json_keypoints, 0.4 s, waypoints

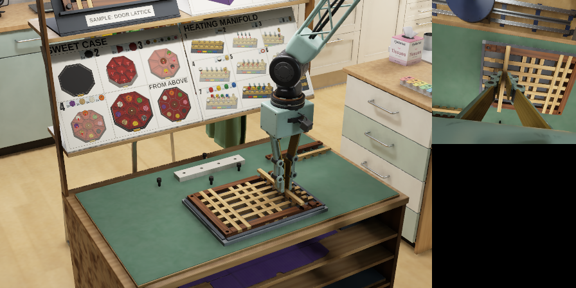R 586 418 77, 0 0 -100, 0 100 0, 11. Base. Camera -620 1306 950, 78 -43 -45, -49 -87 0
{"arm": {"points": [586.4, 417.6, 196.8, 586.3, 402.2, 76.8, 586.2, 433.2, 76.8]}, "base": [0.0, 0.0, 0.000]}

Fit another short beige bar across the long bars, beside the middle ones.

{"arm": {"points": [586.7, 417.0, 185.9, 586.6, 406.9, 65.9, 586.5, 427.3, 65.9]}}
